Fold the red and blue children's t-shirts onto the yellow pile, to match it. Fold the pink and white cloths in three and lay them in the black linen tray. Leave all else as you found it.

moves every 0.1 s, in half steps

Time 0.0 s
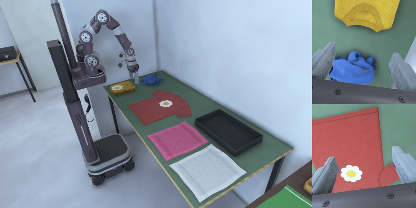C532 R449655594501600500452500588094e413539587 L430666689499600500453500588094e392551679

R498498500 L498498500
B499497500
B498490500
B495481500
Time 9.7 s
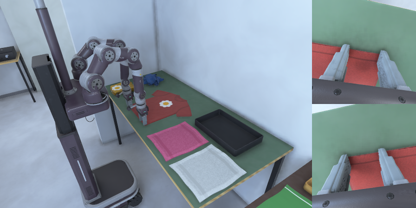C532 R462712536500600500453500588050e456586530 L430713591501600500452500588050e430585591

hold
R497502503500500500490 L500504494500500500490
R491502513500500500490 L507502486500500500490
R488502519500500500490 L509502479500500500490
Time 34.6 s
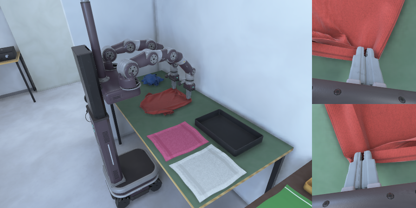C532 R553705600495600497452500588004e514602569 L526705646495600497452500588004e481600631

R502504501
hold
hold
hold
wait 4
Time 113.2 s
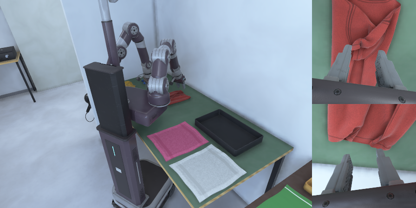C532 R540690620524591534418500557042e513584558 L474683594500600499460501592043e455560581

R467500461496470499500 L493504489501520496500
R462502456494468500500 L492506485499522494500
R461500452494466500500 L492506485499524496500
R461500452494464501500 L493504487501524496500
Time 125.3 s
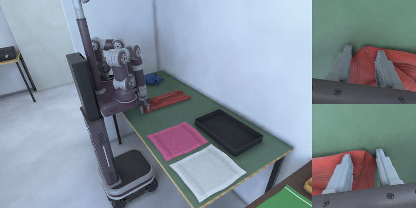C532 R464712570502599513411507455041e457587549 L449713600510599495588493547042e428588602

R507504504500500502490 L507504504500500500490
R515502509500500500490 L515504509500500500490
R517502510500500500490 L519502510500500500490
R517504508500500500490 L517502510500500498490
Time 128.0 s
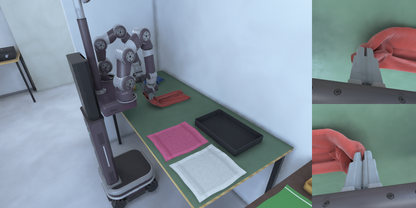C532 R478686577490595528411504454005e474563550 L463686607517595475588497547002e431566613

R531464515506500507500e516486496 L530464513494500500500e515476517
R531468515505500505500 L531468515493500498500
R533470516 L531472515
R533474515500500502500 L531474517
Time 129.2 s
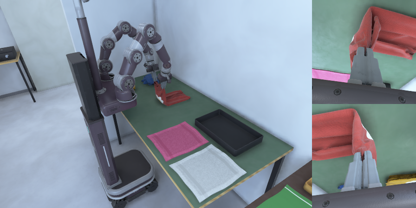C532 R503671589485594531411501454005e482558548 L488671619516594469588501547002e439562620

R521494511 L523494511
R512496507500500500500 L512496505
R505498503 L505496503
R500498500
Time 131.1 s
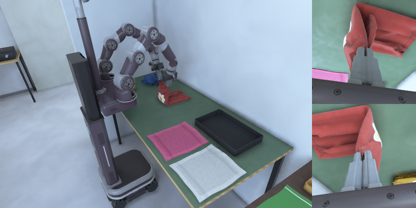C532 R513671594484594530411500454005e487563551 L498671624516594469588501547002e445567623

R538510519 L538508519502500500500
R537510517 L538510519
R537512515 L537512517
R535514516 L535514516
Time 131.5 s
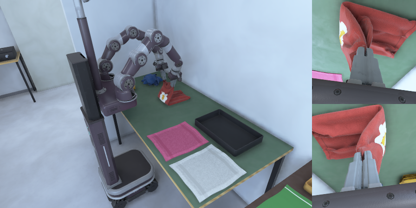C532 R522673599484594530411500454005e493569553 L507674628515594470588501547002e451573625

R533514516 L533514516
R531514517 L531514517
R533518515 L531518515
R531520515 L531520515
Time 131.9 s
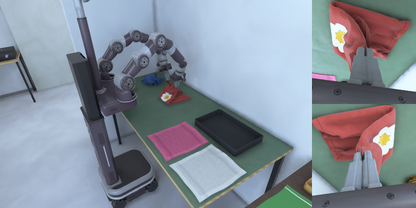C532 R530677602484594530411500454005e497575556 L514678632515594470588501547002e456580628

R530524513 L530524513
R528528514 L528528514
R528532514 L526530514
R526532512 L526532514
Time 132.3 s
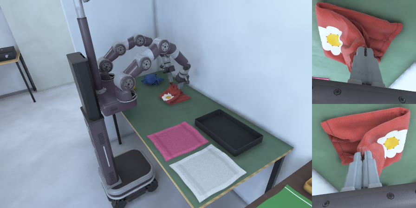C532 R536684606484594530411500454005e502584558 L521684635515594469588501547002e461589630

R524532513 L526532514
R524534513 L524534513
R523534511 L521534511
R523534509 L521534509
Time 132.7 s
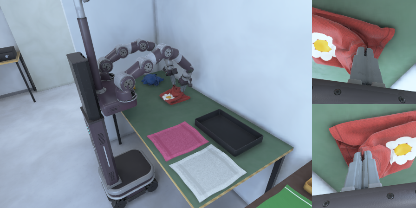C532 R542692609484594530411500454005e506594560 L527692638515594470588501547002e465600632

R521534509 L519534510
R519534510 L519534510
R515532509 L517532508
R512530505 L514528507
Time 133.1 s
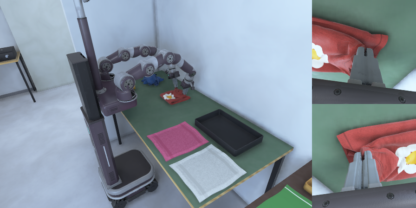C532 R547699611484594530411500454005e509604562 L532700640515594470588501547002e467611633

R507520502 L507520502
R504510501 L500512500
R500504500e502514501 L498504500502498500500e505502503
hold
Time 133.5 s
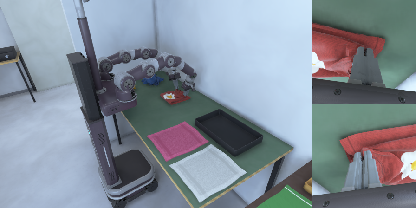C532 R548703611484594530411500454005e510609562 L533704641516594470588500547002e468615634

L498498499
hold
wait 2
L498496499
hold
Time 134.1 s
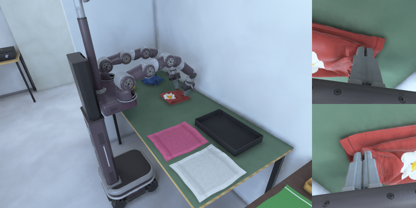C532 R548703611484594530411500454005e510609562 L533703641516594470588500548002e469614633

L496496499
hold
hold
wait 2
R500498498500500500540 L498498499500500500540
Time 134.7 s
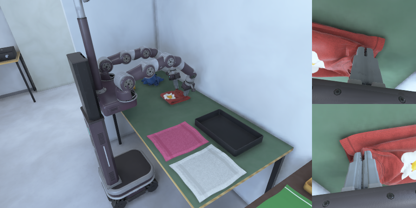C532 R548703611484594530411500454005e510609562 L533703641516594470588500548002e468614633

R500498498500500500540 L498498499500500500540
R498498499500500500540 L498498499500500500531
R498498499500500500540
R498498499500500500540
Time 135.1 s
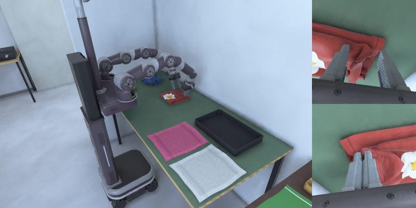C532 R548703611484594530411500454005e510609562 L533703641516594470588500548050e469614633

R498498499500500500540
R498498499500500500534
hold
hold
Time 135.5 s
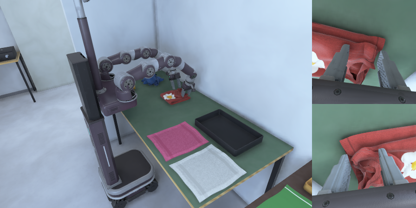C532 R548703611484594530411500454050e510609562 L533703641516594470588500548050e469614633

hold
hold
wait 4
R498496500 L498498500
R500496502501500498500 L502498501501500498500
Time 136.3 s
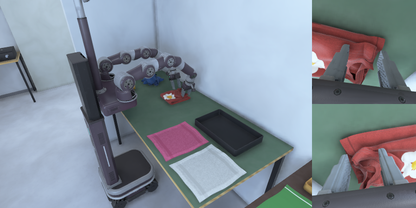C532 R548703612484594530411500454050e510609562 L533703641516594470588500548050e469614634

R505496503503500495500 L507498504501500496500
R512496505504500493500 L512496507502502491500
R517496508506500490500 L517494510505502488500
R521494511509500485500 L521494511509500485500
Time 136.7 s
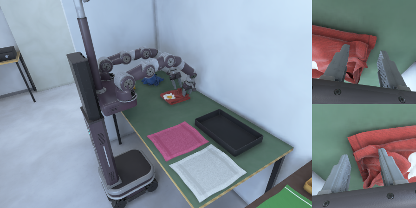C532 R552702613490594534411507454050e510609562 L537703643522594473588493547050e468614634

R526494512508500483500 L526494512508500483500
R526494514509502485500 L528494514509500485500
R526496514509500485500 L529496515509500485500
R528496514509500485500 L528496514507500486500
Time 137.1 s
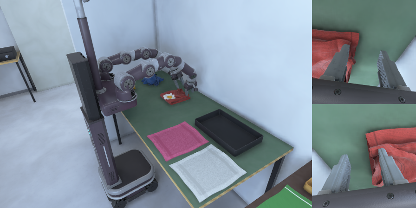C532 R558702616501592540413520455050e510609562 L543702646532592479587480546050e469615634

R528494514509500485500 L526494514507500486500
R531492515509500485500 L528492514509498485500
R530490513507500486500 L529488515509498485500
R523486511507500486500 L523484511507500486500
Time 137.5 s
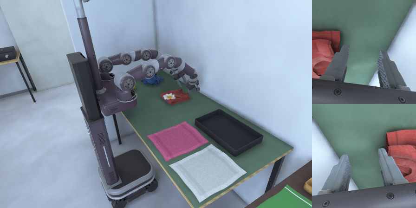C532 R565700620510589545416531456050e510611562 L550701650542589484584469545050e469617634

R514482507505502488500 L514482507505500488500
R505478503504502493500 L505478503504500493500
R498476500501500498500 L496478499
R493472498 L493472496
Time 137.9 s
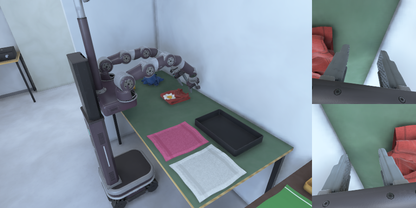C532 R566696621514587547417536458050e510607561 L551697650546588486582464544050e468613633

R490472494 L490470494
R486470493 L486470493
R483472492 L484474494
R486478493 L486478493
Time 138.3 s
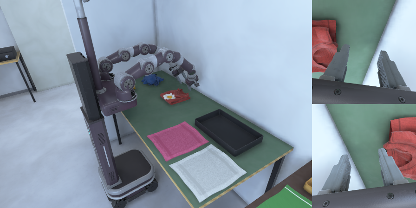C532 R564690619514587547417536458050e508600561 L549691649546588486582464544050e467606633

R491486496 L490486494
R495494497 L493492498
hold
R498498499
L498498499
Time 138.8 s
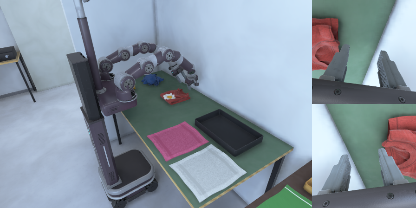C532 R563689619514587547417536458050e508598560 L548690649546588486582464544050e467603632

hold
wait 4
L495498497498496500500
L491498496497492503500
L486498495495486505500
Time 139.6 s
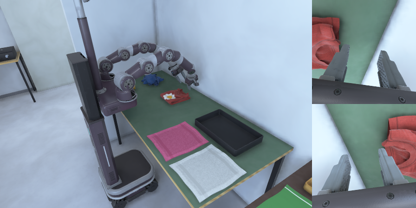C532 R563689619514587547417536458050e508598560 L547690648545588486581466547050e467602632

L482498494494478508500
L477498491490472511500
L475498492488470511500
L473498492489468513500
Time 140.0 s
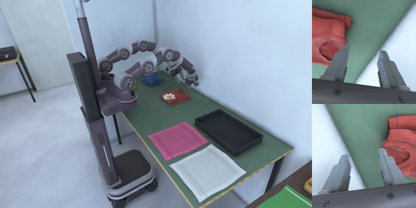C532 R563689619514587547417536458050e508598560 L543690647541590489573475564050e466598631

L473498490489468513500
L475498490489468513500
L475498492489468513500
L475498492488468511500
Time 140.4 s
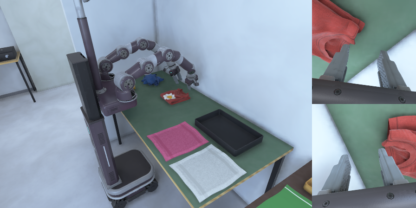C532 R563689619514587547417536458050e508598560 L538690645534593491556488582050e465595629

L473500490488468511500
L473498490489468513500
L475498490489468513500
L475498490489468513500
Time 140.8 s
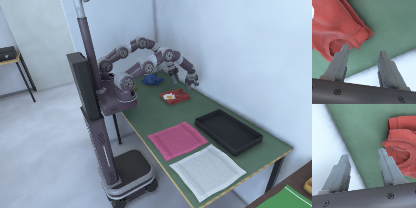C532 R563689619514587547417536458050e508598560 L533690644528595490535499594050e465592628

L473498490489468513500
L473498492488468511500
L475498490486468512500
L475498490487468514500
